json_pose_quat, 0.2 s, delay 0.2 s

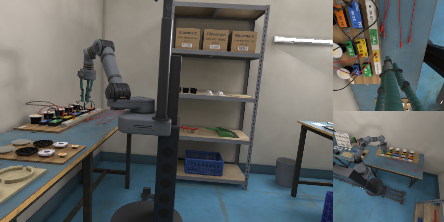R 469 -201 924, 9 -2 -100, -76 -65 -6, 24. Base. Camera -139 1271 1124, 5 -99 -16, -100 -6 6
{"arm": {"position": [0.469, -0.201, 0.924], "rotation": [0.012, -0.907, 0.418, -0.044], "gripper": 0.024}, "base": [0.000, 0.000, 0.000]}

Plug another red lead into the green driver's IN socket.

{"arm": {"position": [0.439, -0.208, 0.936], "rotation": [0.012, -0.830, 0.549, 0.098]}}
